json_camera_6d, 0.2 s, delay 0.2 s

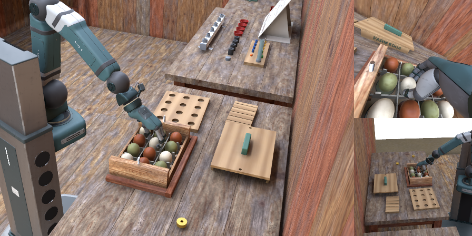R -76 78 1363, 12 79 60, 74 34 -59, 34, tips 15 21 124, 21 70 125, 4 71 125. Base. Camera 858, 6 -84 -54
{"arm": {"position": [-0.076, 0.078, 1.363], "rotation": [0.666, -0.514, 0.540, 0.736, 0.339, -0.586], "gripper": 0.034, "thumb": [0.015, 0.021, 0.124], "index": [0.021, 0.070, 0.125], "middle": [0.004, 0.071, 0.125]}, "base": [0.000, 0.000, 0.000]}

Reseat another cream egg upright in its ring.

{"arm": {"position": [-0.075, 0.067, 1.356], "rotation": [0.684, -0.521, 0.512, 0.718, 0.356, -0.598], "gripper": 0.019, "thumb": [0.016, 0.033, 0.122], "index": [0.021, 0.061, 0.123], "middle": [0.004, 0.067, 0.124]}, "base": [0.000, 0.000, 0.000]}
